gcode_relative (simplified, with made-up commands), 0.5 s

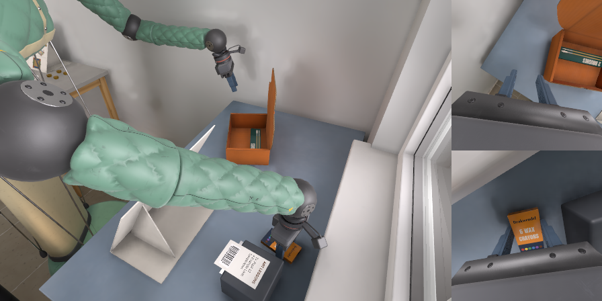R 853 -433 16, 0 0 -100, -69 -73 0, 54. L 755 261 162, 34 -5 -94, -14 -99 0, 41. Base. Camera 695 -821 700, 1 77 -64, 100 -4 -4

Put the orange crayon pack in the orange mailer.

T1 G91 G1 X-11.4 Y20.1 Z43.2 A0.1 B0.0 C5.4 S43.9
